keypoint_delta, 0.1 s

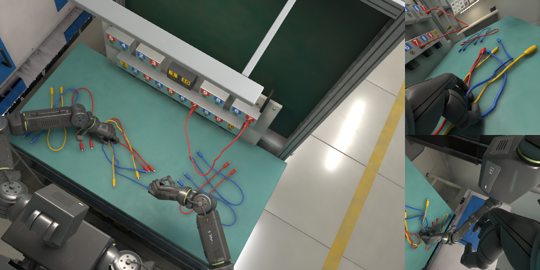R 30 1454 409, -39 40 83, -91 0 -42, 14, tips 14 21 90, 14 58 92, 5 37 62, -8 34 56, -18 32 50. L -171 1706 627, 7 98 -21, -100 7 0, 3, tips 15 -31 94, 14 -56 95, 5 -37 56, -8 -34 49, -18 -34 45. Base. Camera 1710, 12 92 37, 99 -13 0

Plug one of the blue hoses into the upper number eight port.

R500500500504500502496500498t500500500i499500500m500500500r500500500l500500500 L500500500460504500540498500t497532504i499479504m500500507r500501506l500501502 B500500500
